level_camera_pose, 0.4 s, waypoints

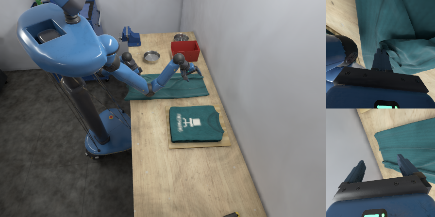R 248 935 960, 57 81 14, -81 58 -2, 91. L -129 1041 997, 49 81 -33, -11 43 89, 2. Base. Camera 1991, 2 81 58, 100 -3 0
R562734490557581514419558498091 L468760499549581467489543589002 B500500500

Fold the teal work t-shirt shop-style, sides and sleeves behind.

L468760498549581467489544589000 B500499500
